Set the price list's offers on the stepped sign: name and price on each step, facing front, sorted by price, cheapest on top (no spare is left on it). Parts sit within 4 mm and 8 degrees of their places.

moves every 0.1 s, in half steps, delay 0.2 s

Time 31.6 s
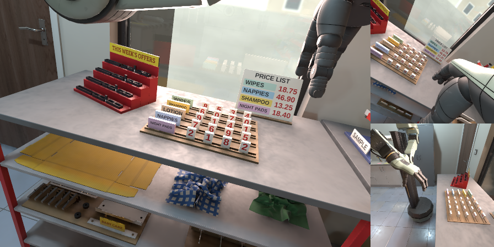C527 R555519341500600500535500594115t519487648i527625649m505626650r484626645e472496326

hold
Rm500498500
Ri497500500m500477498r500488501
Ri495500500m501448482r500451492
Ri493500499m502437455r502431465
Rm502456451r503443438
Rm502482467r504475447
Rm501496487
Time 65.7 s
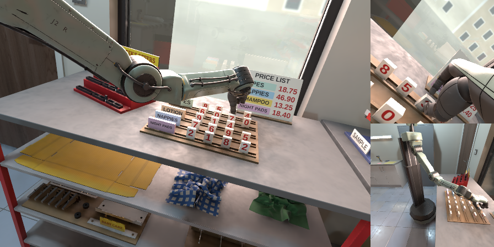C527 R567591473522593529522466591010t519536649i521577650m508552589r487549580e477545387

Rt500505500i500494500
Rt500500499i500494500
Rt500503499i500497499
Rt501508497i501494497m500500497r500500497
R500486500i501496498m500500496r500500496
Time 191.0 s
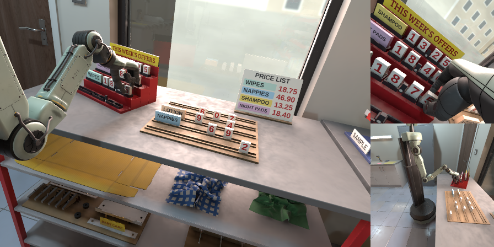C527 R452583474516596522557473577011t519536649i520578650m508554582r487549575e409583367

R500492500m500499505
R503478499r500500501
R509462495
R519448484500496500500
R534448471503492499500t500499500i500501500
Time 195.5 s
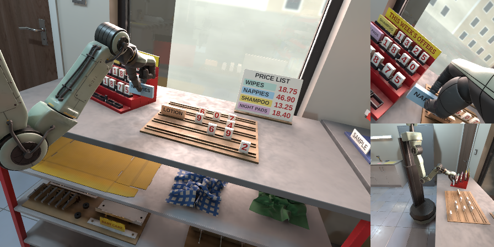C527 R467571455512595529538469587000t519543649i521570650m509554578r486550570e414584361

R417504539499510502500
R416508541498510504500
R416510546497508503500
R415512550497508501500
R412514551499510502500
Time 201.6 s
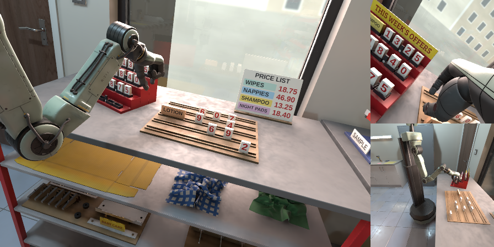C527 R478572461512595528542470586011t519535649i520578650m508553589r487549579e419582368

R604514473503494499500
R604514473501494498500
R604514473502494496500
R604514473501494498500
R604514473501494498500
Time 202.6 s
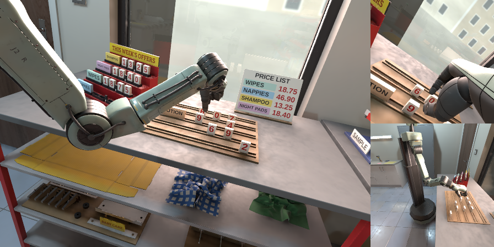C527 R536580446509594532529467590011t519535649i520578650m508553589r487549579e452571370

R577510482501498498500
R555508486
R536504491501500498500
R517504496
hold
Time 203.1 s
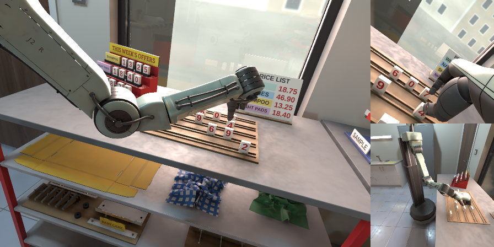C527 R557583441509594533527466590011t519535649i520578650m508553589r487549579e468560369

R500500500
hold
R499502502
R499516502
R499532502
R499538502
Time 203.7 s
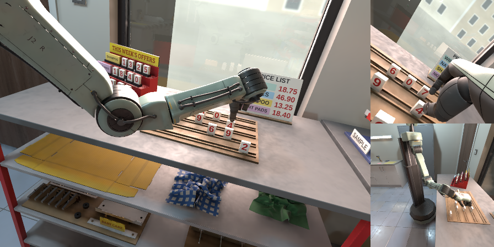C527 R558584441510594533527466590011t519535649i520578650m508553589r487549579e470559369

R499534502t500503500i500498500
R499522502t500506500i500495500
R500512500
R500506500t500505500i501495500
Rt500505500i501495500
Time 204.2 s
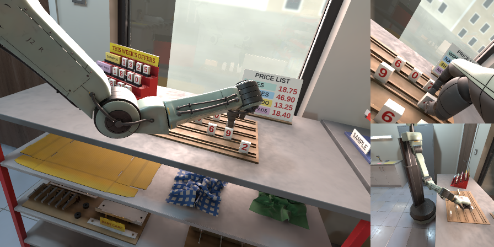C527 R558592441509594533527466590006t519539649i521575650m508553589r487549579e468560369

Rt500502500i501495500
Rt500503499i500497499
R500498500t501507498i501494498m500500497r500500497
R500484500t501507497m500500496r500500496
R496466500500502500500t501508497i501494498m500500496
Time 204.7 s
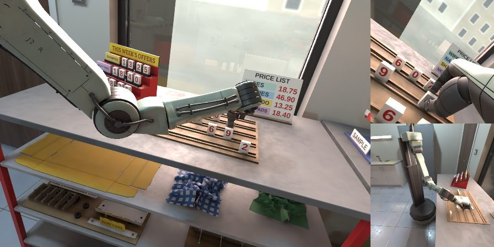C527 R558593441509594533527466590001t519542649i521571650m508553589r487549579e468560369

R481448503m500500496r500500497
R465436505500502500500t500507499m500500496r500500497
R445434508499504502500m500500496r500500497
R425438510499504502500m500500496r500501497
R412448514497506501500
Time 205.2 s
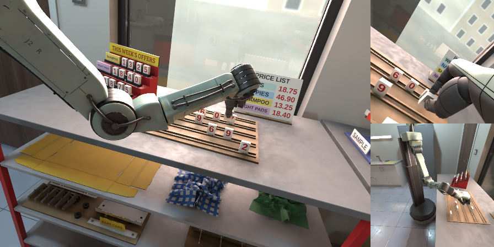C527 R553580442510594533528466590000t519543649i522570650m508553582r487549573e466562369

R405458515497506501500t502507498m500500498r500501498
R401468516499506502500
R398476517499506502500r499501498
R398482517497506503500
R397486519497506503500
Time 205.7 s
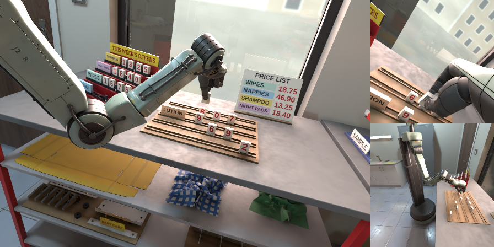C527 R528568446512594531534467588000t520543649i522570650m508553578r487550570e452571370

R397490520499506502500
R396492518499508502500
R396494518497508503500
R397496520497508503500
R398498523499508502500
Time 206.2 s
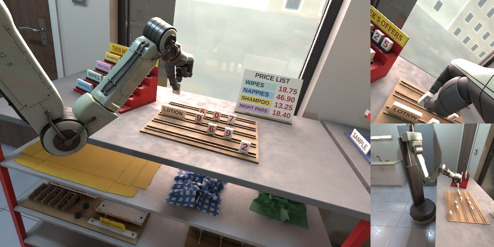C527 R502564450513595528540469586000t520543649i522570650m508553578r486551569e435578371

R397500525499506502500
R397504525497506501500
R400506528497508501500
R404510530498508504500
R405514532498506504500
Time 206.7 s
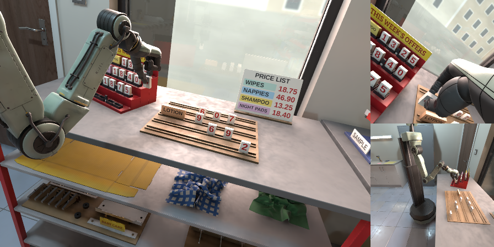C527 R471564457515596525548471583000t520543649i522570650m508553578r486551569e420582369

R406518535497506501500
R406522539497506501500
R407528542499506502500
R409532543499504502500
R413536544499504502500
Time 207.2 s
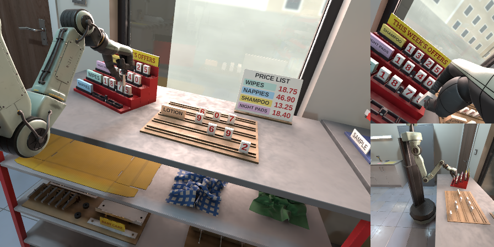C527 R444569468515596522554473580000t520543649i522570650m508553578r486551569e410583369

R416538546499506502500
R427536541
R438532535499502502500
R454526527
R469516518
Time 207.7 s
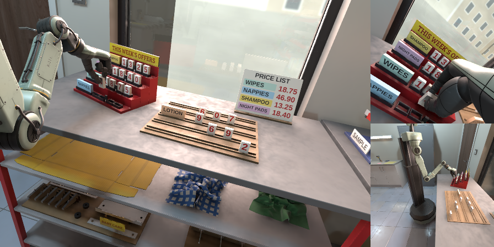C527 R422579480515597520558474577000t520543649i522570650m508553578r486551569e404582372

R484508508
hold
hold
hold
hold
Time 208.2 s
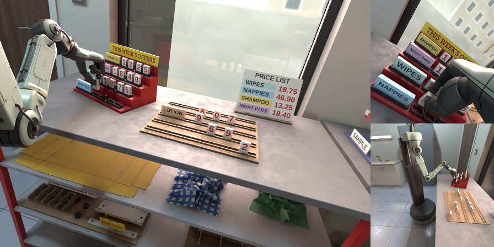C527 R416583483515597520559475577000t520543649i522570650m508553578r486551569e402582374

R502516501494502504500
R503532503488504508500
R501532503
R500526500
R501520498
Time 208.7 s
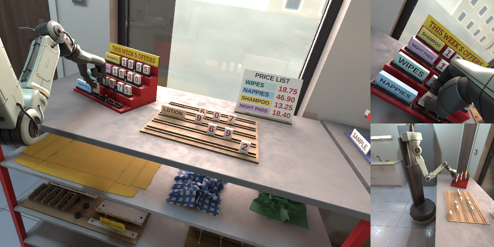C527 R416587483512598515561481577000t520543649i522570650m508553578r486551569e402582376

R501516498
R500510500
hold
R500500500
hold
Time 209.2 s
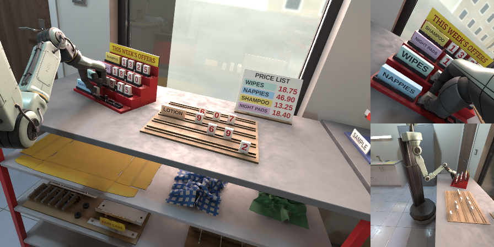C527 R416591483512598515561481577000t520543649i522570650m508553578r486551569e402582373

Rt501506498i500496499
Rt500502500i500499500
Rt500499500i500501500
hold
Rt500499500i500501500
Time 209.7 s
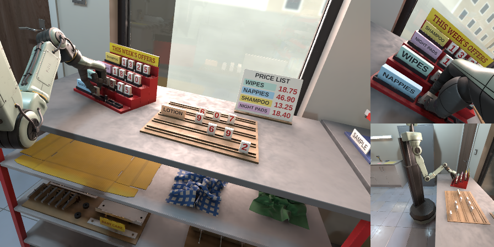C527 R416591483512598515561481577000t520543649i521571650m508553578r486551569e402582373

Rt500499500
Rt500497500i499503500
Rt500494500i499505500m500500502r500499503
Rm500498505r500499506
Rm500497505r501498507
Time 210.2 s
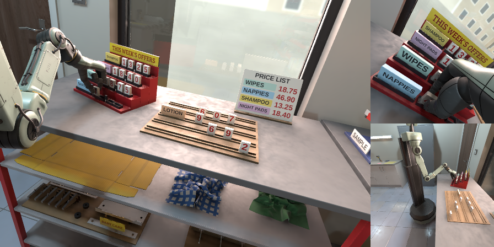C527 R416591483512598515561481577004t519540649i521573650m508553578r486551569e402582373

Rm500498505r501499506
Rm500500503r500499504
R500498500m500500503r500500503
R500482500i500499500m500501502
R503464497m500501502
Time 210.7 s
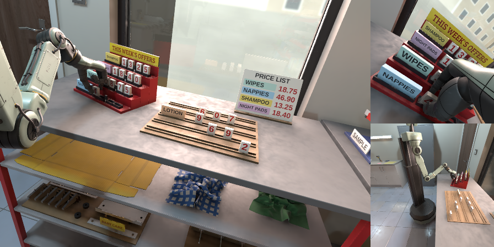C527 R416591483512598515561481577009t519536649i521577650m508551585r487548578e402582373

R512446487m500501502
R522432477500496500500t500499500i500501500
R542430465500494500500m500501502
R562436459503494499500
R582452458503492499500
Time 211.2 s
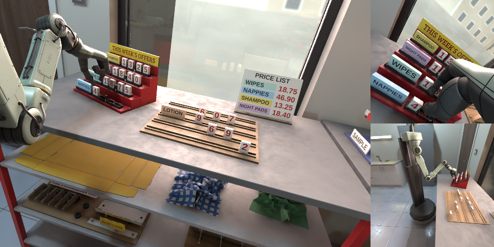C527 R420578479511598516559481578010t519535649i521577650m508551588r487549579e403581377

R595468463503490499500
R603482471503490497500
R606494479503490497500
R606502483503490497500
R607506486503490497500
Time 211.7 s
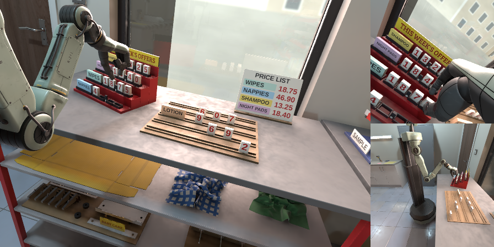C527 R445568469511597520552477583011t519535649i521578650m508552590r487549579e410582374

R608512490505490498500
R609516493506490496500
R608518495506490496500
R607518496503490497500
R607520496503492497500
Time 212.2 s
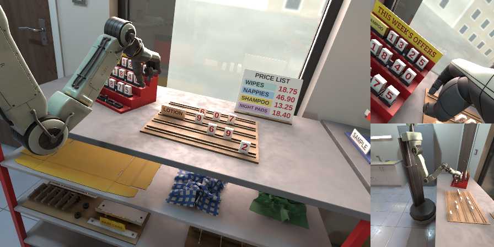C527 R474571466511596525542473587011t519535649i521578650m508552590r487549579e420581372

R607522498505492498500
R605522497505490498500
R605522497503490497500
R606524500503492497500
R603524501503494497500
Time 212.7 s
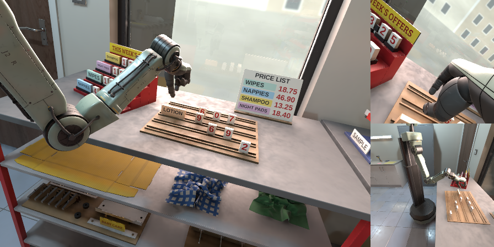C527 R504577465509595529533469589011t519535649i521578650m508552590r487549579e434577374

R592522501503496497500
R580518500503496497500
R558512500
R538508503
R516506502
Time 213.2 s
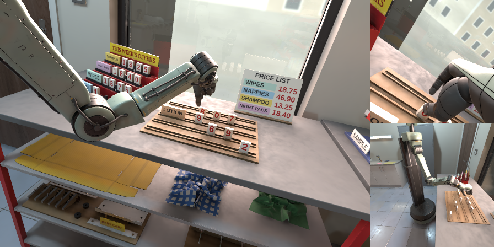C527 R530582465509594533527466590011t519535649i521578650m508552590r487549579e451570377

hold
hold
hold
hold
hold
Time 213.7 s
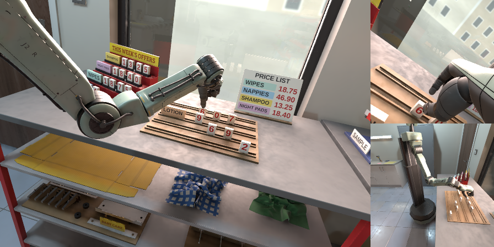C527 R533583465510594533527466590011t519535649i521578650m508552590r487549579e454568378

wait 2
R497516501
R497532501
R497538501
R500532500t500503500i500498500
R500526500t500507500i500495500
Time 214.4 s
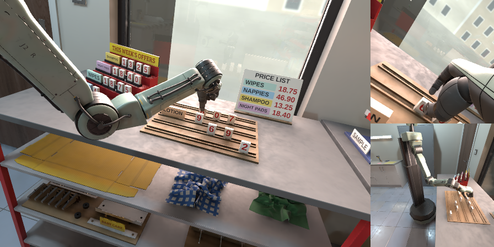C527 R533588465510594533527466590011t519535649i521578650m508552590r487549579e453569377

R500514500i500495500
R498506499t500506500i500494500
Rt500506500i501494500
R500500500t500501500i500496500
Rt501505498i501496498m500500499
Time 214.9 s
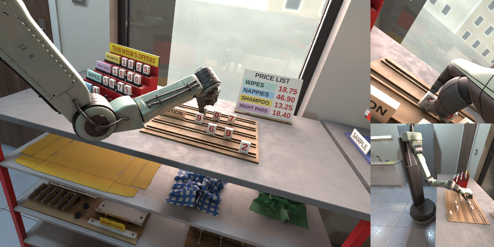C527 R533592465510594533527466590001t519542649i521572651m508552590r487549579e451569377

R500498500t501508497i501493497m500500496r500500496
R500484500i501494498
R496466500t501508498i501493499m500500496
R485446500500502500500i501493498m500500496r500500497
R468434500m500500496r500500497
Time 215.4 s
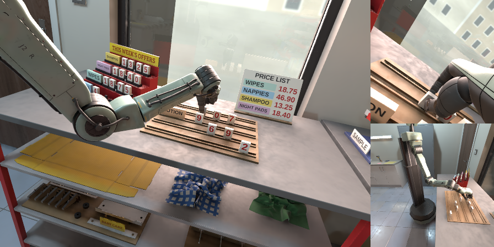C527 R533590465510594533527466590000t519543649i521570650m508552586r487549576e452569377

R447432498497504501500
R428434496497508501500m500500496r500501497
R413442497497508501500
R406452498497508501500
R401462499497508503500m500501498r500501498
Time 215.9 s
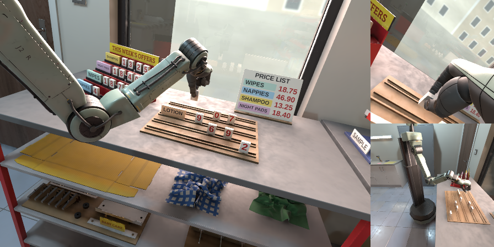C527 R519573465511594531532467589000t519542649i522569650m508553580r487549572e447571378

R399468498497510503500
R397474499497510503500
R394480500497510503500
R394486500497510503500
R393490502497510503500
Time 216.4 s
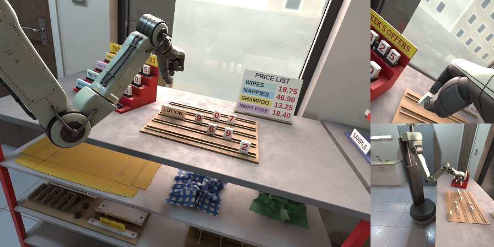C527 R494564465513595528539469587000t519542649i522569650m508554578r487550569e434577377

R394496506497510503500
R393502508497510501500
R394508511497508501500
R396514516497508503500
R399524519497510503500
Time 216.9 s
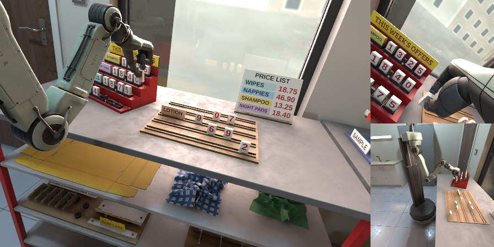C527 R462562466514596524549472582000t519542649i522569650m508554578r487550569e419581376

R404532523497508501500
R410546526497506503500
R418554527498506504500
R433556527499506502500
R448552522499504502500
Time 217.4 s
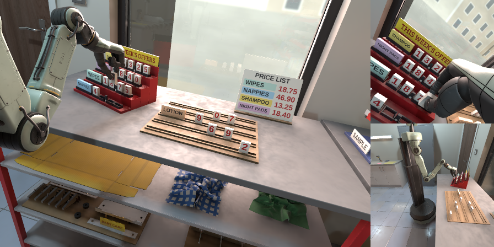C527 R436571472514597521557475579000t519542649i522569650m508554578r487550569e408582373

R463542515
R478530511500500500500
R489514506
hold
hold
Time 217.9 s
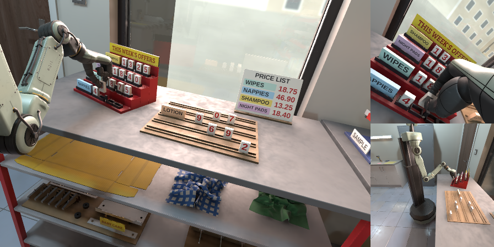C527 R425582477515597520559475577000t519542649i522569650m508554578r487550569e404583369

hold
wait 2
R503500499
hold
R501500498
hold
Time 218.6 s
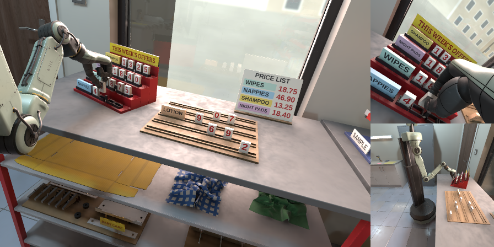C527 R425582477515597520559475577000t519542649i522569650m508554578r487550569e404583369

hold
R499516502497502501500
R500532504496502505500
R501534503
R500526500
R498520499
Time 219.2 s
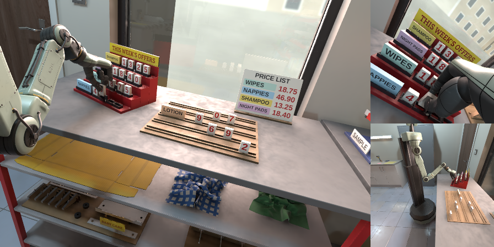C527 R425587477513598518560478577000t519542649i522569650m508554578r487550569e404583369

R498516499
R500510500t502509498i501495499
hold
hold
hold
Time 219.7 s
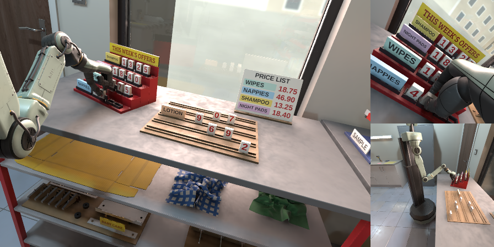C527 R425591477513598518560478577000t520543649i522570650m508554578r487550569e404584366

Rt501506498i501495498
Rt500502499i500498499
Rt500499500i500501500
hold
Rt500499500i500501500
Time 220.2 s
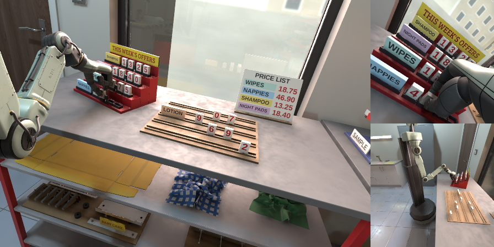C527 R425591477513598518560478577001t520543649i522571650m508554577r487550569e404584366

Ri499501500
Rt500497500i499503500
Rt500494500i499506500m500500502r500499503
Ri500504500m500501505r500499506
Rm500499508r500499507
Rm499500505r500499506
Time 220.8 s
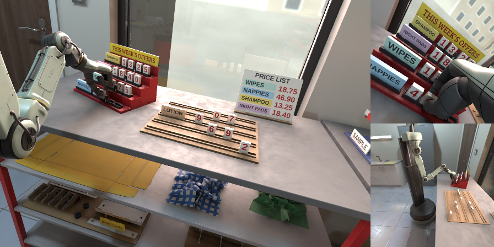C527 R425591477513598518560478577007t519539649i521575650m508554578r487550570e404584366

Ri500499500r500499504
R500498500m500500503
R501484498m500500503r500500502
R503466497r500500501
R512446487500498500500m500500502
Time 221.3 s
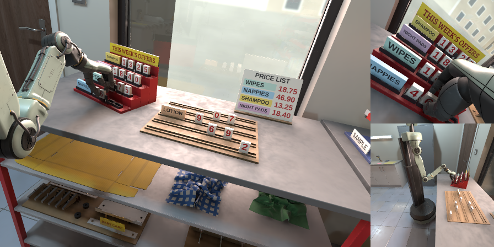C527 R425591477513598518560478577010t519536649i521577650m508553586r487548579e404584366

R526434474501496498500i499501500
R546432461501494498500t500499500
R565440453503492499500m500499501
R579458455503492499500
R588474458501492498500
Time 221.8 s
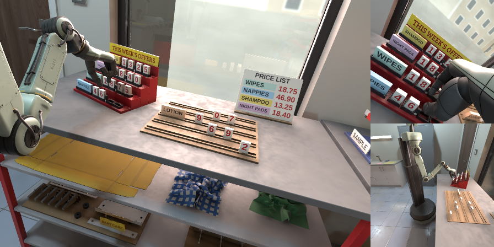C527 R430577472513597519557477579011t519535649i520577650m508553589r487548580e406583369

R592486464503490499500
R592494471503490497500
R592502475503490497500
R595508478503490497500
R598512482503490497500
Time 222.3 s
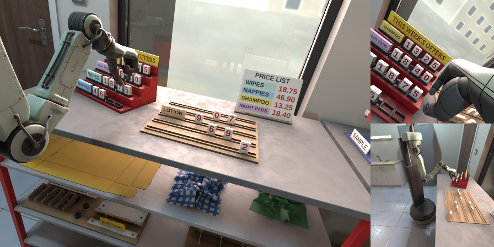C527 R454570461512597523549474583011t519535649i520577650m508552590r487548580e412583365

R602516483503490497500
R604518482503490497500
R606520485503490499500
R606520485503490497500
R605522487503490497500
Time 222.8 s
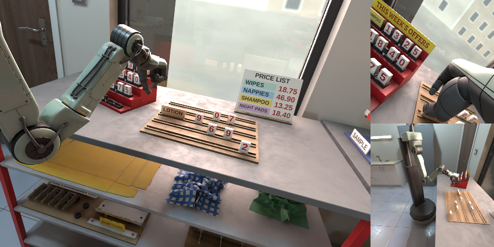C527 R482573455511596527540471587011t519535649i520577650m508552590r487548580e420582365

R605522487503490497500
R605522487503492497500
R600522489503494497500
R588520491503494499500
R570516492501496498500
